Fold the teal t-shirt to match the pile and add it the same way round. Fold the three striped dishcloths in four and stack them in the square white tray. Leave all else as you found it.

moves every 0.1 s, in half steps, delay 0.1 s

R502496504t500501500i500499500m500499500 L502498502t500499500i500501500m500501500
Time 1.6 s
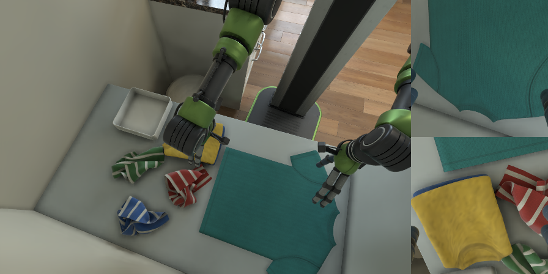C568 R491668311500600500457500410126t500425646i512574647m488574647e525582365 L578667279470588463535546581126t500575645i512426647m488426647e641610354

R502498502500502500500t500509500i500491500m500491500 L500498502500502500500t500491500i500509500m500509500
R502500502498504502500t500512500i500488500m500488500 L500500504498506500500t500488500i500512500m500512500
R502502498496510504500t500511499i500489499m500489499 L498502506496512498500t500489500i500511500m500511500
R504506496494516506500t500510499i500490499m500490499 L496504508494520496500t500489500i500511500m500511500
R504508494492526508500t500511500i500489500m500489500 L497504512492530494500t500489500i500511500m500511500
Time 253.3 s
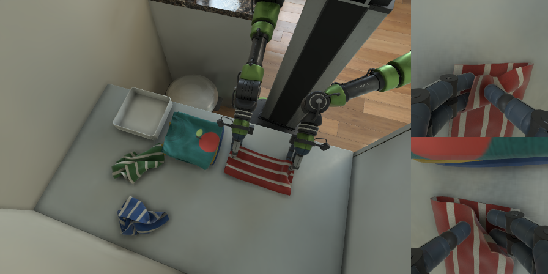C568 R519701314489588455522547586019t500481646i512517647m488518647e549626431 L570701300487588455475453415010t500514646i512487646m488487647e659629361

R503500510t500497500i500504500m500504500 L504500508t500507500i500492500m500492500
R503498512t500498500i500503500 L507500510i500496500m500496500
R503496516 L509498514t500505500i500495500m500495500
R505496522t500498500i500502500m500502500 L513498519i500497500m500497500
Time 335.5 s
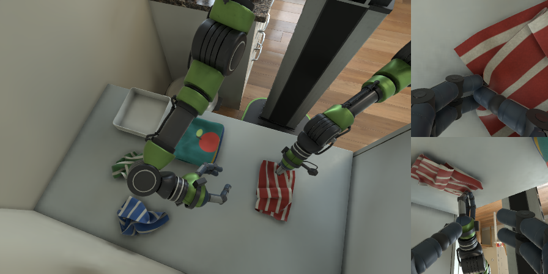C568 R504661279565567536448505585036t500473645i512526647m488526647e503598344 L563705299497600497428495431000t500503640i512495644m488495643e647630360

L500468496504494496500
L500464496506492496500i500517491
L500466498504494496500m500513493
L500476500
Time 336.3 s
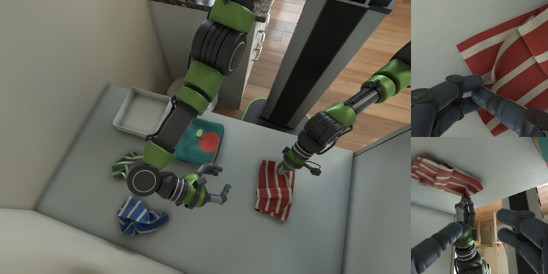C568 R504661279565567536448505585036t500473645i512526647m488526647e504599344 L562698298500600500431500427000t500501640i512495644m488498643e646630359

L502498500500496500500t500485491
L502494496500492500500t500493496i500509495m500505497
L501488488500486500500t500510503i500493500m500490502
L499482480500478500500t500523506i500483503m500480504
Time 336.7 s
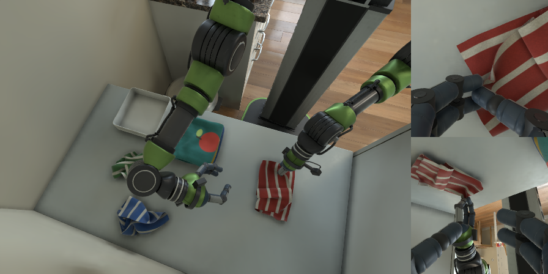C568 R504661279565567536448505585036t500473645i512526647m488526647e504599344 L562698297500600500433500426000t500501640i512495644m488496643e645630359

L498478470500470500500t500524506i500481503m500481504
L498474464500462500500t500516503
L498474460500456500500i500494501
L498476458498454500500i500498500
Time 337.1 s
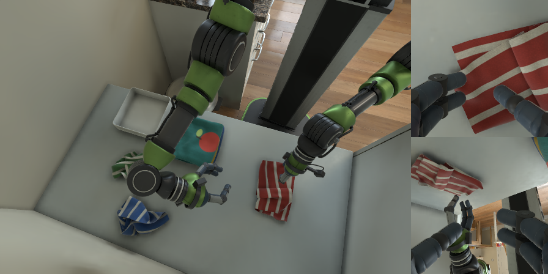C568 R504661279565567536448505585036t500473645i512526647m488526647e504599344 L562695293500600501446501416030t500525646i512477647m488478647e643631357

L497478456498452500500m500499500
L497482456498452500500
L497484454500452500500
L497490452500452500500
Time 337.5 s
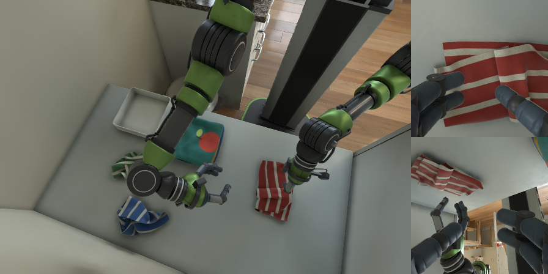C568 R504661279565567536448505585036t500473645i512526647m488526647e504599344 L561692286500600500469500405032t500525645i512476647m488476647e638630354

L495494450498452500500
L495498446498450498500
L493502442496448498500
L492504438496448498500
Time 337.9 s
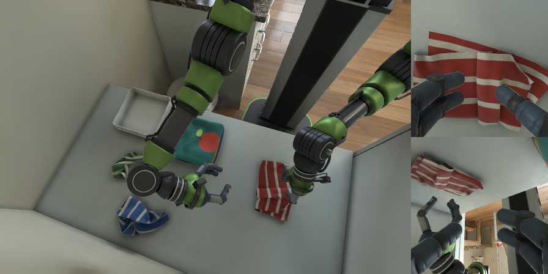C568 R504661279565567536448505585036t500473645i512526647m488526647e504599344 L561691278500600500494500400032t500525645i512476647m488476647e632630349

L492506438496448498500
L492506438496448498500
L493508444496448500500
L495510452496450500500
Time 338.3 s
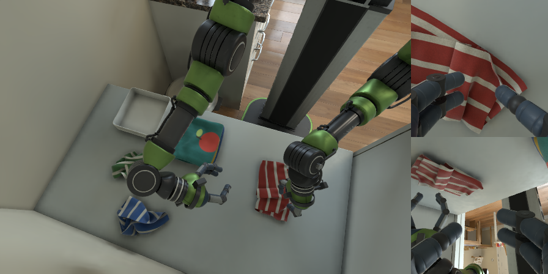C568 R504661279565567536448505585036t500473645i512526647m488526647e504599344 L559692268501600498522498403032t500525645i512476647m488476647e623627341

L496512466496454500500
L499514478498458498500
L499520490498472498500
L502524496
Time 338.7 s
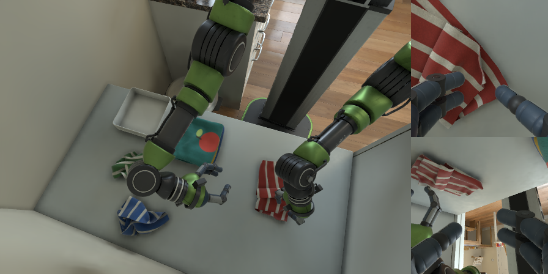C568 R504661279565567536448505585036t500473645i512526647m488526647e504599344 L558695263502600497545497411032t500525645i512476647m488476647e616624335

L502530500498494500500
L502532502
L502530502
L502528502
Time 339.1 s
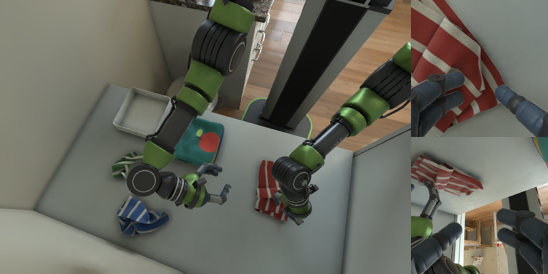C568 R504661279565567536448505585036t500473645i512526647m488526647e504599344 L558699262502600496549496413032t500525645i512476647m488476647e614623333

L502522500
L502520502
hold
L502508502
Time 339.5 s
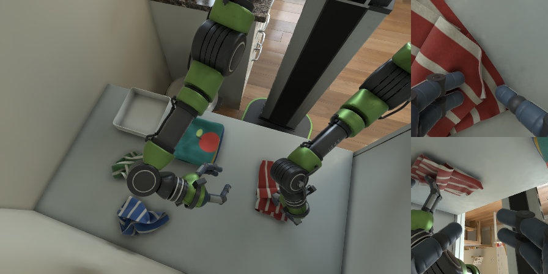C568 R504661279565567536448505585036t500473645i512526647m488526647e504599344 L558703262502600496550496413032t500525645i512476647m488476647e613623332

hold
L502502502
hold
hold
hold
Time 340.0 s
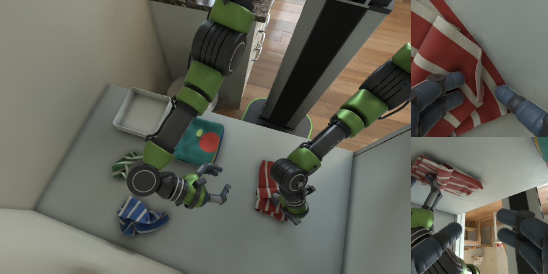C568 R504661279565567536448505585036t500473645i512526647m488526647e504599344 L558704262502600496549496413032t500525645i512476646m488476647e612623332

Lt500497500i500502500m500502500
Lt500495499i500504499m500505499
Lt500498500i500502500m500502500
Lt500495499i500504499m500505499
L500498502t500498500i500502500m500501500
Lt500496499i500503499m500504499
L500498504t500499501i500501501m500502501
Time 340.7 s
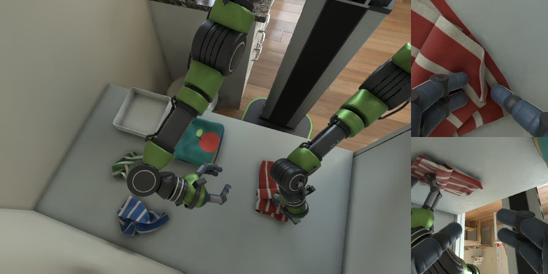C568 R504661279565567536448505585036t500473645i512526647m488526647e504599344 L558704262502600496549496413023t500520645i512480646m488481646e612623332

Lt500496499i500502500m500503499
L500498504t500487495i500510497m500510496
Lt500499500i500501500m500502500
Lt500492497i500507498m500507498
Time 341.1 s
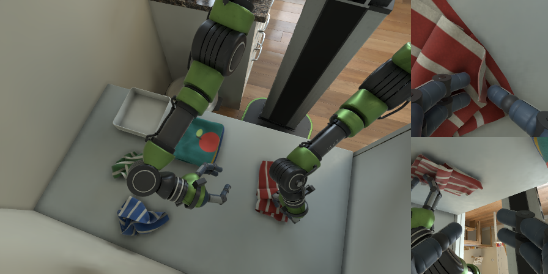C568 R504661279565567536448505585036t500473645i512526647m488526647e504599344 L558704263502600496549496413013t500514643i512484645m488485645e612623332

Lt500485493i500513495m500514495
L502498504t500477488i500519492m500519492
L500498506i500516493m500516493
Lt500484491i500514494
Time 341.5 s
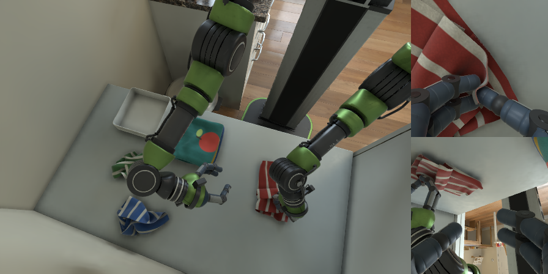C568 R504661279565567536448505585036t500473645i512526647m488526647e504599344 L558704263502600496549496413000t500504639i512492643m488494643e612623332

L498498506i500514494m500514493
Li500514494
hold
Lm500515493
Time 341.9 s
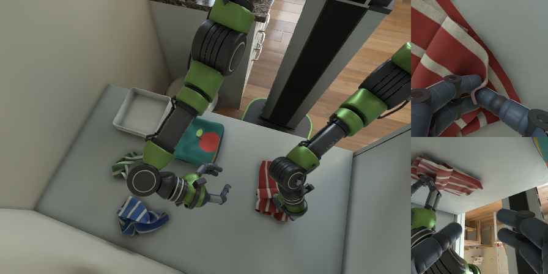C568 R504661279565567536448505585036t500473645i512526647m488526647e504599344 L557704263502600496549496413000t500503639i512493643m488495643e612623333

Li500514493
Lt500484491
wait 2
L502490502i500515493
L502478502502502502500
L502454504504506502500
L502432506504510502500t500483491
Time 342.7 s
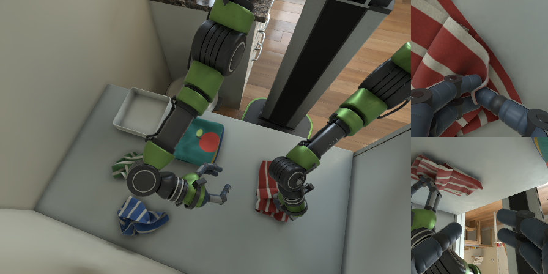C568 R504661279565567536448505585036t500473645i512526647m488526647e504599344 L557703264502600496549496413000t500503640i512494643m488496643e613623333

L501410510504512504500
L499400514504516504500t500483490m500515492
L495392518500518502500t500483490i500516492m500516492
L493392522496522502500
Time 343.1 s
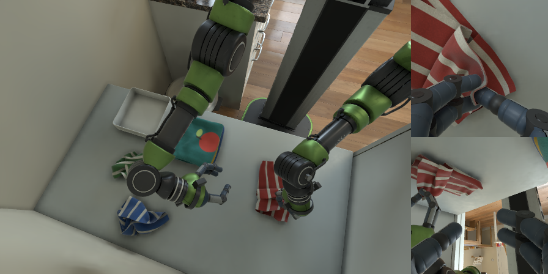C568 R504661279565567536448505585036t500473645i512526647m488526647e504599344 L557691265500600499544499410000t500503640i512493644m488495643e616625336

L492392529492524500500
L490392533490524501500
L488392535490524501500
L486392535490524503500
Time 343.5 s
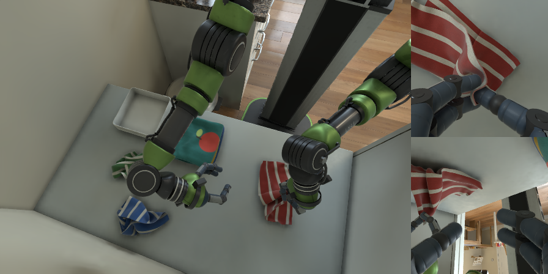C568 R504661279565567536448505585036t500473645i512526647m488526647e504599344 L556675268499600495533496406000t500503640i512493644m488496644e620626340

L486394533490524503500
L486394531490524503500
L486392529490526503500
L486392527488526505500
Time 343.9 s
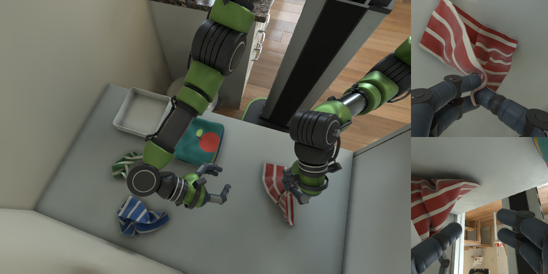C568 R504661279565567536448505585036t500473645i512526647m488526647e504599344 L553658273497599490521491403000t500503640i512493644m488496644e621627342

L485390525488526507500
L485390523488526507500
L487390521488526507500
L485392521488526507500
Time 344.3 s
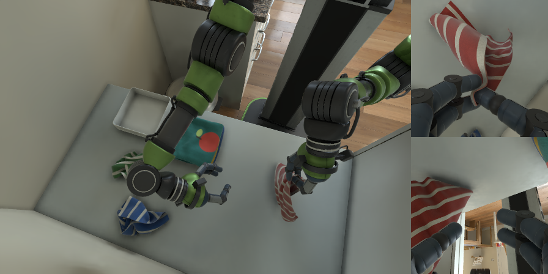C568 R504661279565567536448505585036t500473645i512526647m488526647e504599344 L550641277492599485508485401000t500502640i512493644m488496644e620627343

L485396519488526507500
L487406517488522507500
L491424513490518505500m500517492
L494446508494512504500
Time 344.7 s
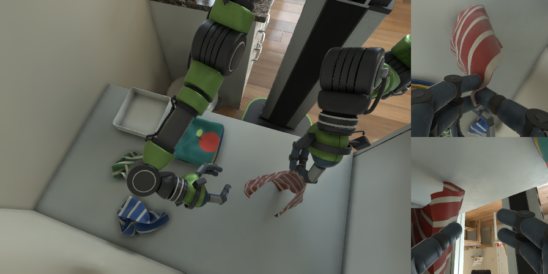C568 R504661279565567536448505585036t500473645i512526647m488526647e504599344 L548625279486597480495479402000t500502640i512493644m488496644e617626342

L498468506496508502500t500483490
L500484504i500517492
Lm500517491
hold
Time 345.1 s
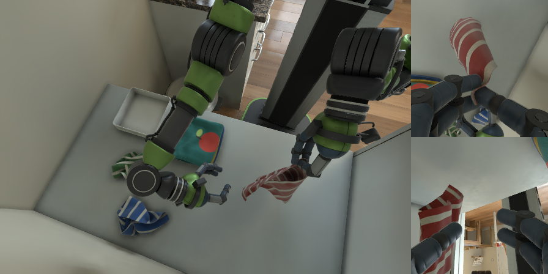C568 R504661279565567536448505585036t500473645i512526647m488526647e504599344 L546619280484596478490476403000t500502640i512494644m488496644e615625342

Lt500482489
hold
hold
hold
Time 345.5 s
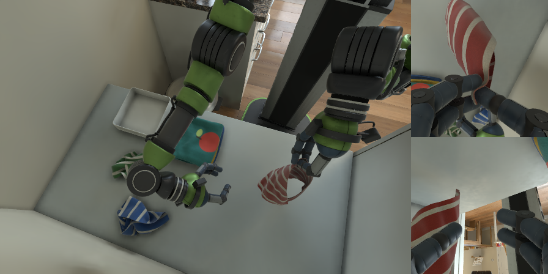C568 R504661279565567536448505585036t500473645i512526647m488526647e504599344 L546618280484596478489476404000t500503640i512494644m488496644e615625342

hold
hold
hold
hold
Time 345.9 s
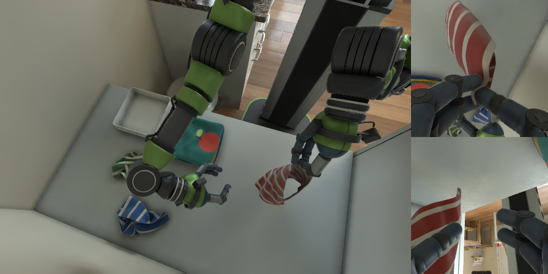C568 R504661279565567536448505585036t500473645i512526647m488526647e504599344 L546618280484596478489476404000t500502640i512494644m488496644e615625342

hold
hold
hold
hold
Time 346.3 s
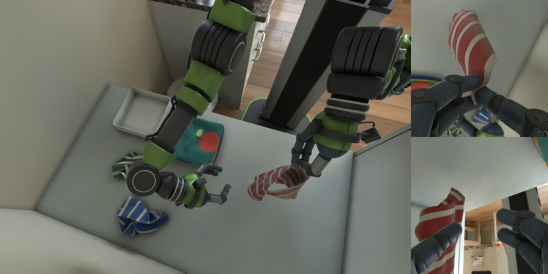C568 R504661279565567536448505585036t500473645i512526647m488526647e504599344 L546618280484596478489476404000t500502640i512494644m488496644e615625342

hold
hold
hold
hold
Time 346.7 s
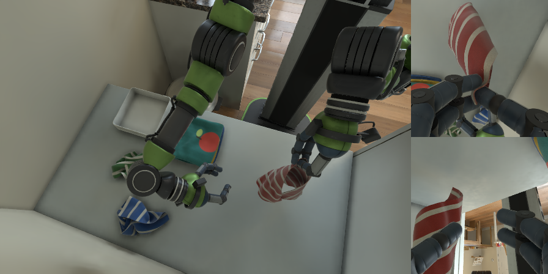C568 R504661279565567536448505585036t500473645i512526647m488526647e504599344 L546618280484596478489476404000t500502640i512494644m488496644e615625342

hold
hold
hold
hold
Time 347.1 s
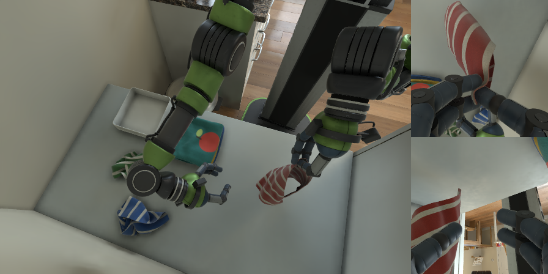C568 R504661279565567536448505585036t500473645i512526647m488526647e504599344 L546618280484596478490476404000t500502640i512494644m488496644e615625342

hold
hold
hold
hold
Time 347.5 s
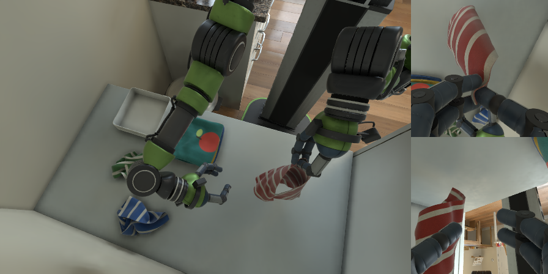C568 R504661279565567536448505585036t500473645i512526647m488526647e504599344 L546618280484596478490476404000t500502640i512494644m488496644e615625342

hold
hold
hold
hold
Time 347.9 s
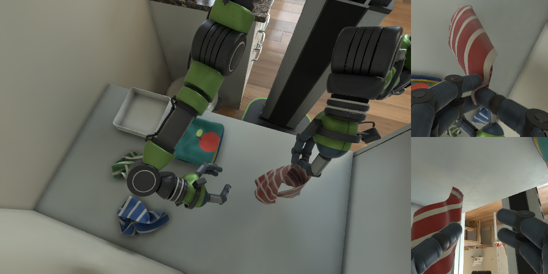C568 R504661279565567536448505585036t500473645i512526647m488526647e504599344 L546618280484596478489476404000t500502640i512494644m488496644e615625342

hold
hold
hold
hold
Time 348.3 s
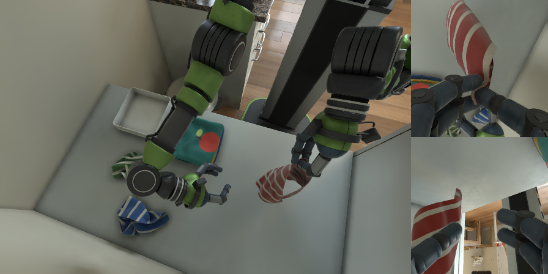C568 R504661279565567536448505585036t500473645i512526647m488526647e504599344 L546618280484596478489476404000t500502640i512494644m488496644e615625342

Rt500499500i500501500m500501500
L502498506500504500500
R506496502 L501498510500506500500
R508496502500498500500 L499498518500514500500
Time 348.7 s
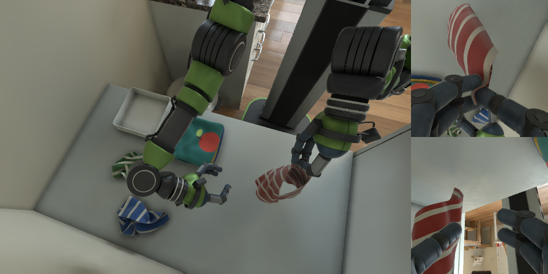C568 R504661279565567536448505585037t500472645i512527647m488527647e504599344 L546618280484596478489476404000t500502640i512494644m488496644e615625342

R512496499500496502500 L498498526498518500500
R514496499 L496498532498524500500
R516496499498496502500 L496500536498526500500
R516496499498496502500 L494498536498526500500
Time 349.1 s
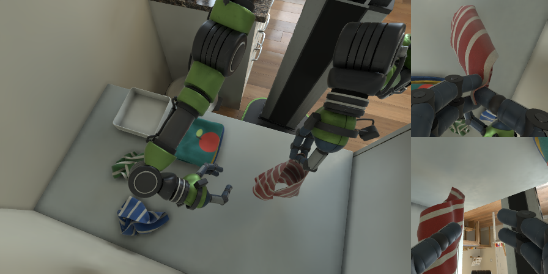C568 R505661279564568537446505584038t500472645i512527647m488527647e504599344 L546618284482596479481475405000t500502640i512494644m488496644e617626343

R516496499498496502500 L494500538498526500500
R514494497498496502500 L494500538498526500500
R514494499498496502500 L494498536498528500500
R514494499498496502500 L496498536498528500500
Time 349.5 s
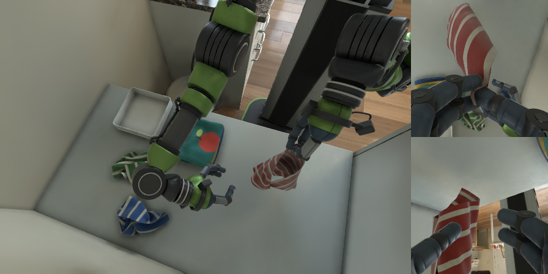C568 R507660278562569537445505583038t500472645i512527647m488527647e506600344 L544618289479596480468474409000t500502640i512494644m488496644e619627345

R516496499498496502500 L496498536498528498500
R516496497498496502500 L496498538498526500500
R516496497498496502500 L494498538498526500500
R516496497498496502500 L494500536498526500500
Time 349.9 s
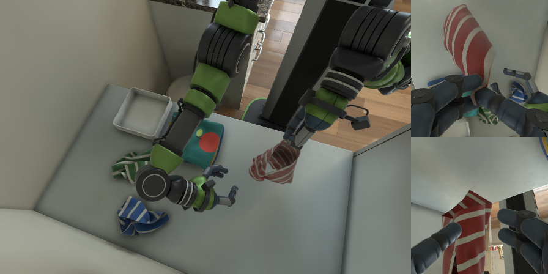C568 R508660278561570538443506582038t500472645i512527647m488527647e507600344 L543618295477596482455473415000t500502640i512494644m488496644e622628347

R514496499500496502500 L496500534498526500500
R512496499500496502500 L496500530498522500500
R510496499 L497498524498516500500
L499498514500510500500
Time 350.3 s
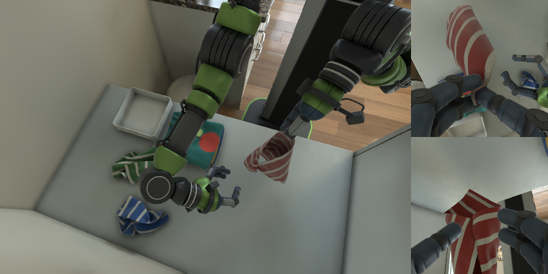C568 R510660277559570539441505580038t500472645i512527647m488527647e508600343 L542618300475596484444473422000t500502640i512494644m488496644e624629348

L500498508
hold
hold
hold
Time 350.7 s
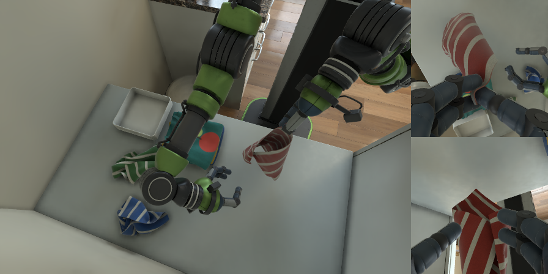C568 R511660277559571539440505580038t500472645i512527647m488527647e508600343 L542618302474596485441473424000t500502640i512494644m488496644e624629349

hold
hold
L504498502
hold
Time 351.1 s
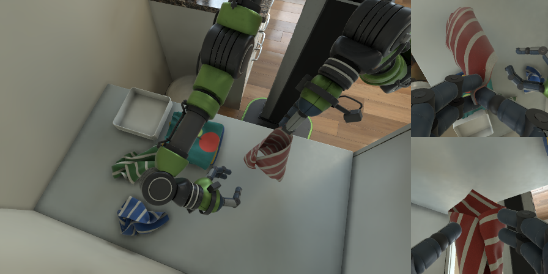C568 R511660277559571539440505580038t500472645i512527647m488527647e508600343 L542618302474596486441473424000t500502640i512494644m488496644e624629349

hold
hold
hold
hold
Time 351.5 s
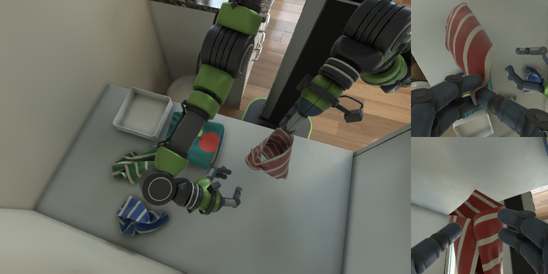C568 R511660277559571539440505580038t500472645i512527647m488527647e508600343 L542618302474596486441473424000t500502640i512494644m488496644e625629349

L502500502
hold
hold
hold
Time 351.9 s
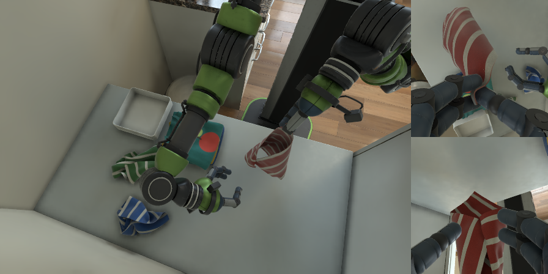C568 R511660277559571539440505580038t500472645i512527647m488527647e508600343 L542618302474596486441473424000t500502640i512494644m488496644e625629349

hold
hold
hold
hold
